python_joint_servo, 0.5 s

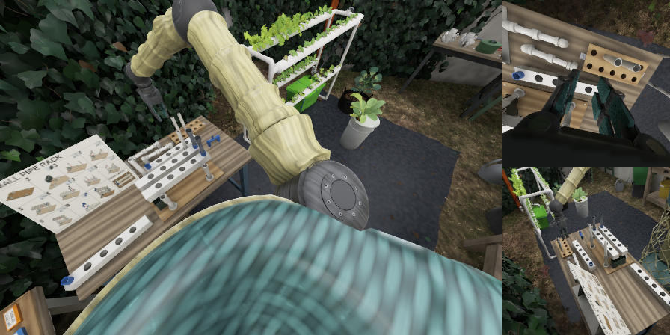R joints 111 23 24 61 -37 -57 17, 954 -361 237, 0 0 -100, -12 -99 0, 33. Torso joints 796. Base. Camera 93 -58 852, 34 -44 -83, -80 -60 0
arm.servo_j([1.931, 0.400, 0.425, 1.064, -0.651, -1.000, 0.290])
arm.gripper.move(0.033)
torso.move(0.796)
base.move(0.000, 0.000, 0.000)

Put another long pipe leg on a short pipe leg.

arm.servo_j([1.767, 0.400, 0.466, 0.771, -0.616, -1.087, 0.133])
